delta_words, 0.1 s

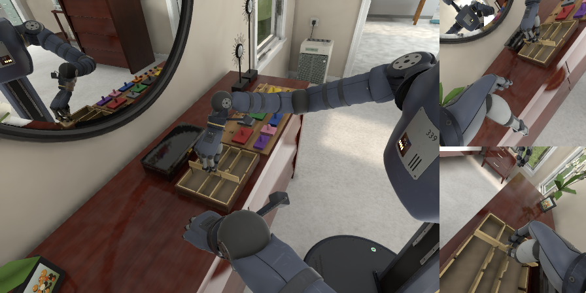R -72 597 588, -3 100 -1, -49 -2 -87, 1, tips 15 39 125, 24 55 126, 6 56 125, -10 42 56, -22 42 51. L -50 510 262, 0 100 0, 64 0 -77, 96, tips 15 12 123, 21 -106 124, 4 -106 125, -13 -107 122, -28 -104 102. Base. Camera 1461, -6 65 76, 100 9 0

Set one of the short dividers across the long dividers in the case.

R left 1 down 5 tipnear 1 cw 1 tipleft 1 close 1t501510497i498496498m499496499r500500501l501499501 L right 0 B500500500
